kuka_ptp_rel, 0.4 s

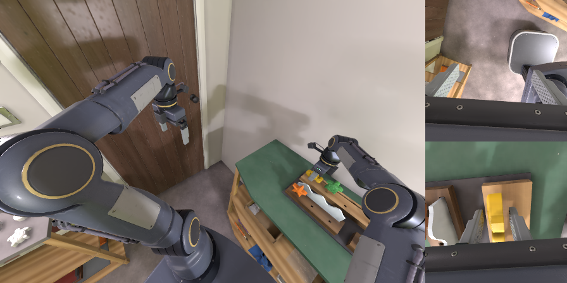R joints -12 64 -4 46 -17 74 -58, 650 -112 70, 0 0 -100, 96 -29 0, 38. L joints 31 -14 7 93 -17 93 -26, 270 412 334, 0 0 -100, 0 -100 0, 110. Torso joints 530. Base. Camera 38 51 687, 57 44 -70, 61 -79 0

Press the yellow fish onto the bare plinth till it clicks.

R: PTP_REL {A1 0.00, A2 0.18, A3 -0.01, A4 -0.30, A5 0.00, A6 0.22, A7 -0.02}
R: GRIP(1.9)
